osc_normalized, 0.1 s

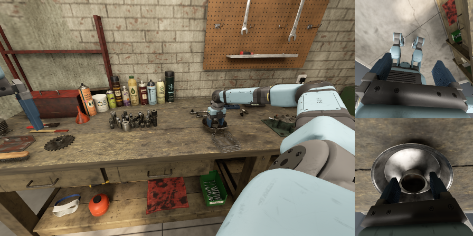R 430 -809 37, 0 0 -100, -60 -80 0, 68. L 432 -31 383, 0 0 -100, 0 -100 0, 94. Camera 125 -71 499, 55 -68 -49, -78 -63 0

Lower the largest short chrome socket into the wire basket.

[-0.003, 0.003, 0.057, 0.000, 0.000, 0.000, -0.44, 0.000, 0.000, 0.000, 0.000, 0.000, 0.000, -1.00]
